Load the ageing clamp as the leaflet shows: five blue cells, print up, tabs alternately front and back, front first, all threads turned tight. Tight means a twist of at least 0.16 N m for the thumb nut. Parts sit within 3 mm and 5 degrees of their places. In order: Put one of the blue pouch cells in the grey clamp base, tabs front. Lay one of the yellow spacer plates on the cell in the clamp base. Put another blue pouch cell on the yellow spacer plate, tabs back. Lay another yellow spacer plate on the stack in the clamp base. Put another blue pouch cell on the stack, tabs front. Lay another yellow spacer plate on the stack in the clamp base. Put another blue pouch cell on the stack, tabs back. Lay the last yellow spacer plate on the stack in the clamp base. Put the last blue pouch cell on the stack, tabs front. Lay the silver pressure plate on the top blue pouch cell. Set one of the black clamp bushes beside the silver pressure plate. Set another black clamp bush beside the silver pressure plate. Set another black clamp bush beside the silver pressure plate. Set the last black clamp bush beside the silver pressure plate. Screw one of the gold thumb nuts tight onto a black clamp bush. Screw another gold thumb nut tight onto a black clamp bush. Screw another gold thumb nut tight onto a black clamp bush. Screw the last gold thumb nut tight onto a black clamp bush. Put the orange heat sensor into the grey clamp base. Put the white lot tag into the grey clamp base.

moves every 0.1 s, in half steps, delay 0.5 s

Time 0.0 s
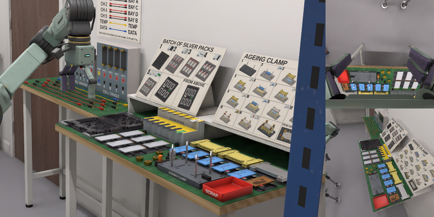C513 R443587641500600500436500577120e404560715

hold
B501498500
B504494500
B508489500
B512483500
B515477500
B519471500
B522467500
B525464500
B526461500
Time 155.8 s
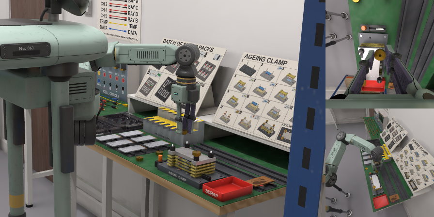C513 R524623687500600500571500571024e436571708

R500500500
R500506500
R500512500500498500500
R500514500
R500512500
hold
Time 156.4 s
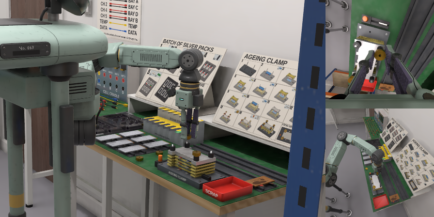C513 R526626685500600500562500579024e439570708

R500502500500508500500
R500500500500550500500
R500502500500594500500
R500502500500620500500
R500502500500626500500e512554520
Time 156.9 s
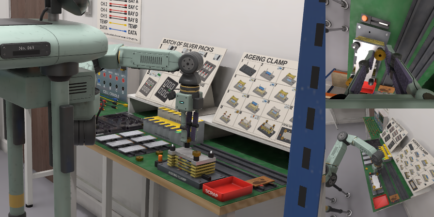C513 R526628685500600500561500579024e439571709

R500502500500624500500
R500502500500624500500
R500502500500626500500e503514503
R500502500500626500500e500502500
R500502500500624500500e498494499
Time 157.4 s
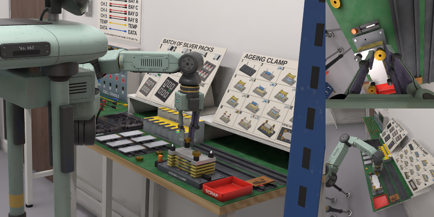C513 R526628685500600500597500525024e440576711

R500502500500624500500
R500502500498624501500e500500500
R500502500498626501500e502502499
R500502500500626500500e497488497
R500502500500626500500
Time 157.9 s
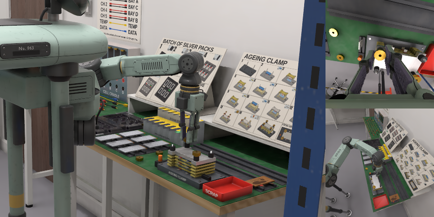C513 R526628686500600500566500425024e442584713

R500502500500624500500e500498500
R500502500500624500500e502502499
R500502500500624500500e497490497
R500502500500624500500e500502500
R500502500500628500500e501504502
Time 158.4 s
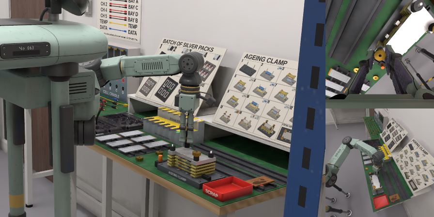C513 R527629686500600500463500407024e442584713

R500502500500624500500e502504501
R500502500500622500500e498498501
R500502500500626500500e498496499
R500502500500626500500e501508502
R500502500500624500500e498500501
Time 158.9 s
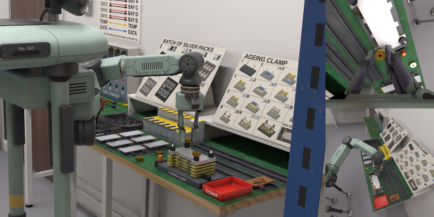C513 R527629685500600500400500504024e442584713

R500502500500626500500
R500502500500618500500e504526507
R500502500500574500500
R500502500500532500500
hold
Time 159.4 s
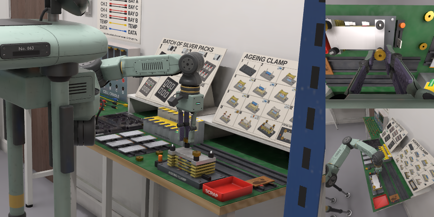C513 R526629685500600500448500585024e442584713

hold
R500502500500450500510
R502502499500400500508
R502502499500374500500e486452487
R502500499500374500500
